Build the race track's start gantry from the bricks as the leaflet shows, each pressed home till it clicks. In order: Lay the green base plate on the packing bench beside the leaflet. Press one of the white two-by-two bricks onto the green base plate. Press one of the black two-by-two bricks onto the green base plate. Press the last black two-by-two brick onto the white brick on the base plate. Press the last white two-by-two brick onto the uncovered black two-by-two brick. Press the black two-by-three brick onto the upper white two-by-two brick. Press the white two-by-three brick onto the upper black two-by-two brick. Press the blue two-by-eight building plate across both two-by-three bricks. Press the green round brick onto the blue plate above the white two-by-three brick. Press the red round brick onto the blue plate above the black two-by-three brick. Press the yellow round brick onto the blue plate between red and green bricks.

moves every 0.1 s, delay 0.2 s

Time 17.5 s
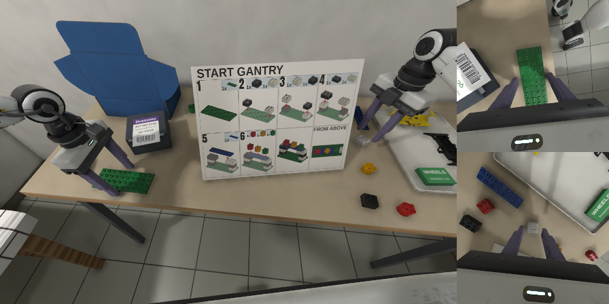C552 R610611357500600500537500407048e615555283 L424621320517599498488500401080e376526263 E494552

L500500500500500500460
hold
L500500500500500500460
L500500500500500500490
L500500500500500500490
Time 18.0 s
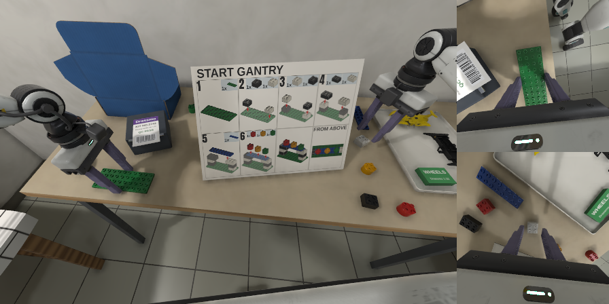C552 R610611357500600500537500407048e615555283 L424621320517599498488500401062e376526263 E494552

L500500500500500500490
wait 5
L500492500
L502483499
L511476495
L522475490
L535482484500499500500e505486504
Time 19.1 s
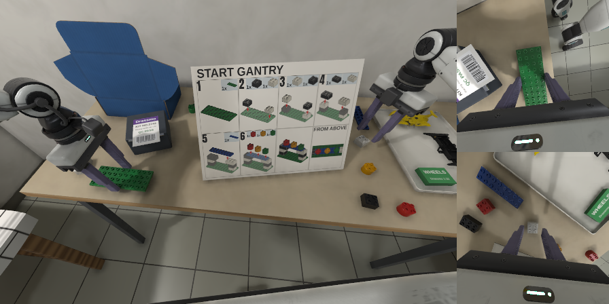C552 R610611357500600500537500407048e615555283 L426615319517599498488500401062e375524262 E494552

L545491480
L551497481500498500500
L553499485
L554500489
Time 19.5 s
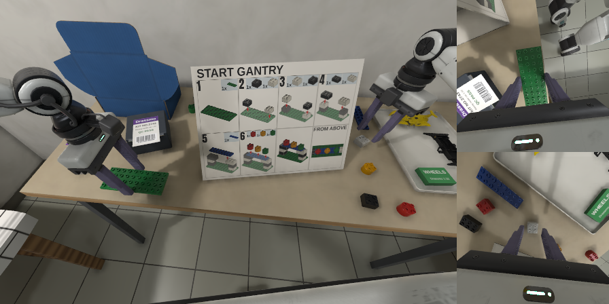C552 R610611357500600500537500407048e615555283 L444609312516599499490500400062e379519266 E494552

L554500493500499499500e533493531
L555500496500498499500e537493531
L555500498500498499500e539496529
L555500499e542498527
